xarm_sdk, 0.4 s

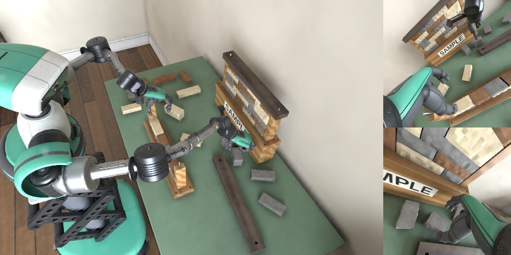R 728 -212 897, -1 0 -100, 93 -36 0, 64, tips 15 7 124, 24 86 126, 6 87 125, -10 40 66, -22 39 60. L 453 35 1013, -2 -2 -100, -100 1 2, 64, tips 15 -7 125, 24 -86 126, 6 -87 125, -10 -40 66, -22 -40 59. Base. Camera 277 -719 1837, 25 58 -78, 92 -40 0
right.set_servo_cartesian([727.7, -211.7, 896.6, -179.7, 0.3, 68.8])
right.set_gripper_position(568)
right.move_thumb(15.0, 7.2, 124.4)
right.move_index(23.8, 86.0, 125.5)
right.move_middle(5.9, 86.7, 125.4)
right.move_ring(-9.9, 40.2, 65.8)
right.move_little(-21.7, 39.0, 59.6)
left.set_servo_cartesian([452.8, 35.4, 1013.4, 179.0, -1.1, -90.5])
left.set_gripper_position(569)
left.move_thumb(14.9, -7.1, 124.6)
left.move_index(24.3, -86.2, 125.7)
left.move_middle(6.2, -86.7, 125.3)
left.move_ring(-9.8, -40.3, 65.8)
left.move_little(-21.8, -39.6, 59.1)
base.move(0.0, 0.0, 0.0)

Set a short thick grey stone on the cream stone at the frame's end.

right.set_servo_cartesian([727.8, -211.9, 896.9, -179.7, 0.3, 68.8])
right.move_thumb(15.0, 6.7, 124.4)
right.move_index(23.8, 86.1, 125.4)
right.move_middle(5.9, 86.4, 125.4)
right.move_ring(-9.9, 40.2, 65.9)
right.move_little(-21.5, 39.0, 59.7)
left.set_servo_cartesian([445.5, 134.4, 1010.4, 177.3, -0.9, -90.7])
left.set_gripper_position(568)
left.move_thumb(14.9, -7.0, 124.6)
left.move_index(24.3, -86.9, 125.7)
left.move_middle(6.1, -86.8, 125.3)
left.move_ring(-9.9, -39.8, 66.1)
left.move_little(-21.3, -39.5, 58.4)
base.move(0.2, 0.2, 0.0)
